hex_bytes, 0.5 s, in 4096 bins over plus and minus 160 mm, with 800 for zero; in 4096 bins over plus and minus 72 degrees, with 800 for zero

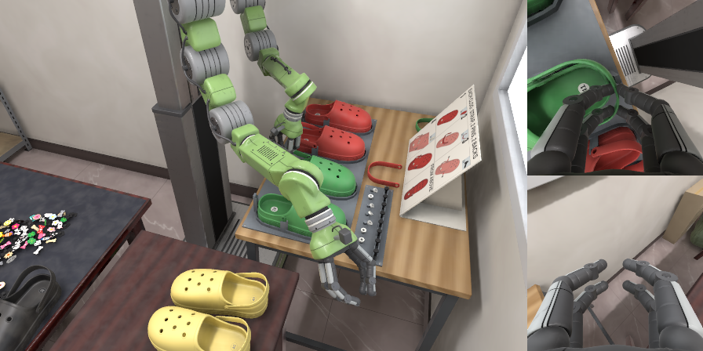R 169 696 428, 43 61 -66, -87 8 -49, 21, tips 18 -19 147, 18 19 147, -18 19 147, -18 -19 147. L 37 809 1052, -22 97 7, -70 -21 68, 0, tips 19 8 145, 18 -7 146, -18 -7 146, -18 8 146. Base. Camera 898, -2 66 75, 100 3 0

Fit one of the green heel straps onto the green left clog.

800800800800800800D3E8008008008008008008008008008008008007F77F285E800800800FEF8019048897F36748F27F367E8DB80099F8F5800800800
